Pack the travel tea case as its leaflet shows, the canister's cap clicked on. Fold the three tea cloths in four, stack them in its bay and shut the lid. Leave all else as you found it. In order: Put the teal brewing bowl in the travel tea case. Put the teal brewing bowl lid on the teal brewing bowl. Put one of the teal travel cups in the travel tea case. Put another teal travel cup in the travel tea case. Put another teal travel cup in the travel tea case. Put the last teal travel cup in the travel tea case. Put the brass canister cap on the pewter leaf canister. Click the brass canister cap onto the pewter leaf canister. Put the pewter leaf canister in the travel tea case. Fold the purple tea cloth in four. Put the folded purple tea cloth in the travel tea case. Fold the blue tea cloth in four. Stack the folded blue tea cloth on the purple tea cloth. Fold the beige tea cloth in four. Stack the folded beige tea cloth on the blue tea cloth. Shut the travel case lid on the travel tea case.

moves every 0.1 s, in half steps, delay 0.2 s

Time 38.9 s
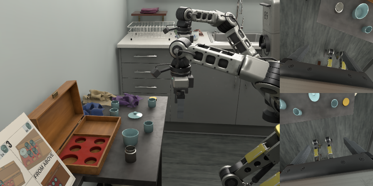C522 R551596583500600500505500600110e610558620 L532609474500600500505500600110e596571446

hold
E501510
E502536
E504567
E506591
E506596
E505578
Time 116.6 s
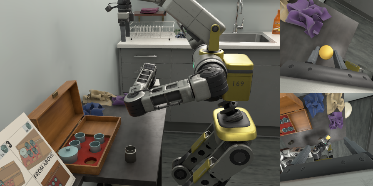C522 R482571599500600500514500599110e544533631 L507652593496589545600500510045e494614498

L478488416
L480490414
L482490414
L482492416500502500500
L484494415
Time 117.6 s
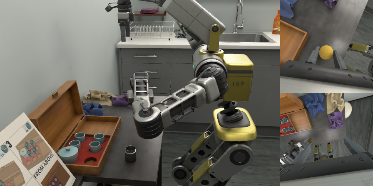C522 R482571599500600500514500599110e544533631 L497647546496589545600500508045e506609450

L488498415e564474437
L488498413500502498500
L488498411
L486498411500502500500
L486498413
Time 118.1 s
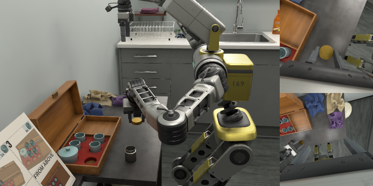C522 R482571599500600500514500599110e544533631 L493646522497589545600500506045e524603431

L486498415500502500500
L487500421
L490504429498502500500
L490508445
L492512459
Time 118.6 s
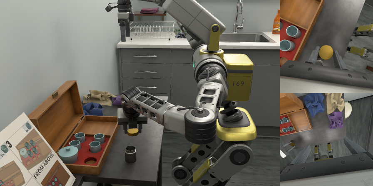C522 R482571599500600500514500599110e544533631 L490646499498589546600500505045e541596421

L494514469
L494514473
L495512480
L496508488
L499504494
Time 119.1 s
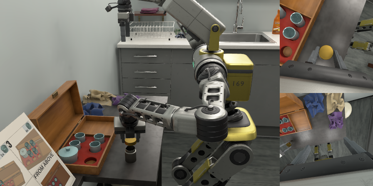C522 R482571599500600500514500599110e544533631 L488649487498589545600500504045e547594420

hold
hold
hold
L500504500
L500508500
L500512500
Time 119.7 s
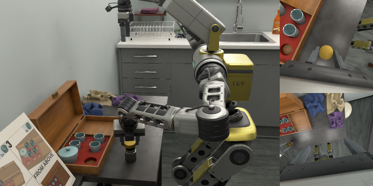C522 R482571599500600500514500599110e544533631 L487650485498589545600500504045e547593419

L500514500
L500512500
L500512500
L500512500
L500512500
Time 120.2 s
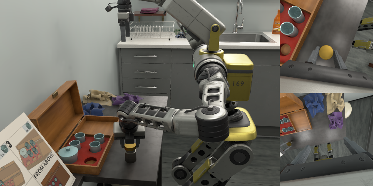C522 R482571599500600500514500599110e544533631 L487653485498589545600500504045e547594419

L500508500
L500506500
hold
hold
hold
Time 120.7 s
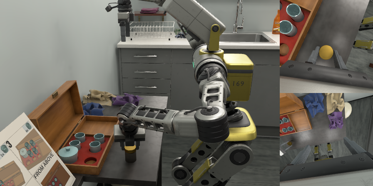C522 R482571599500600500514500599110e544533631 L487655485498589545600500504045e547594420

L500506498
L500508498
L500512500
L500514500
L502516498
hold
L502516498
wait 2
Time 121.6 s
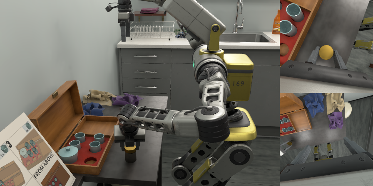C522 R482571599500600500514500599110e544533631 L487655485498589546600501504045e547594420

hold
L500508500
L500504500498502498513
L500502500
L500502500500500500500
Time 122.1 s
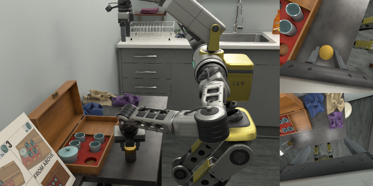C522 R482571599500600500514500599110e544533631 L487656485498589546600500504045e547594420

hold
hold
hold
L500492500
L500484500
L500476500
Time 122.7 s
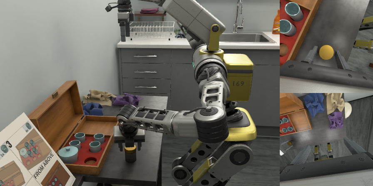C522 R482571599500600500514500599110e544533631 L487655485498589545600500504058e547594420

L500470500498500500491
L500474500492502501500
L500484500484504500483
L500494500474508500500
L502500498468508500485
